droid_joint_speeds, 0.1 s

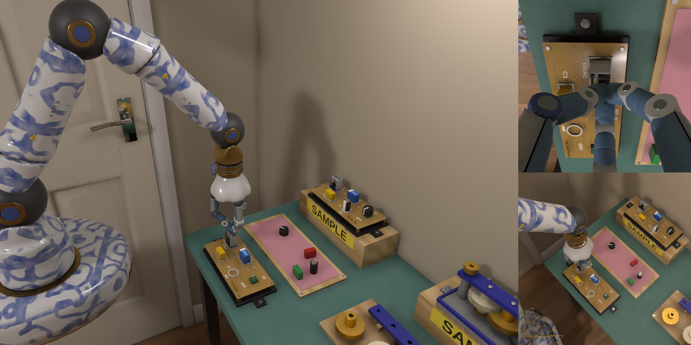R joints -13 26 -1 113 0 41 24, 469 88 76, -1 0 -100, 98 -20 -1, 0, tips 0 -5 146, 5 4 146, -6 4 146. Torso joints 521. Base. Camera 412 -693 658, 14 86 -49, 99 -17 -2

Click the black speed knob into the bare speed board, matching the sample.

[-0.04, 0.38, -0.02, -0.73, 0.02, 0.34, 0.10, 0.80, 0.000, -0.078, 0.008, 0.082, 0.048, 0.017, -0.074, 0.038, 0.017, 0.000, 0.000, 0.000, 0.00]
